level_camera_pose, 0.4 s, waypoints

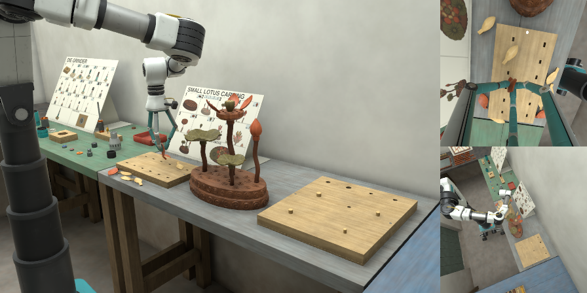R -236 453 1405, 0 100 0, -90 0 -44, 3, tips 0 -16 198, 3 1 200, -4 1 200. Base. Camera 543, -1 31 95, 100 4 0
R441613601500600500410500456003t500500500i500500500m500500500 B500500500

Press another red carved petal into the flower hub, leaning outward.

R441610601500600500410500456014t500511497i481490491m518490491
